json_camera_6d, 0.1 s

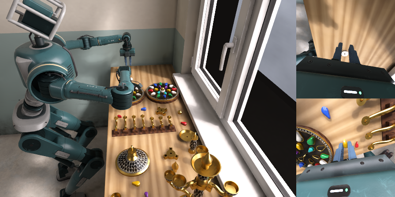R -125 28 1245, 0 82 57, -7 57 -82, 14. L -154 -270 1641, 1 82 57, 100 -1 1, 21. Base. Camera 1505, 0 -82 -57
{"right": {"position": [-0.125, 0.028, 1.245], "rotation": [0.998, 0.036, -0.056, -0.067, 0.568, -0.820], "gripper": 0.014}, "left": {"position": [-0.154, -0.270, 1.641], "rotation": [-0.013, -0.573, 0.819, 1.000, -0.013, 0.006], "gripper": 0.021}, "base": [0.000, 0.000, 0.000]}

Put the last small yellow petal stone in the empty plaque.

{"right": {"position": [-0.139, -0.006, 1.294], "rotation": [0.996, 0.056, -0.074, -0.093, 0.575, -0.813], "gripper": 0.008}, "left": {"position": [-0.154, -0.270, 1.641], "rotation": [-0.012, -0.573, 0.819, 1.000, -0.013, 0.006], "gripper": 0.021}, "base": [0.000, 0.000, 0.000]}
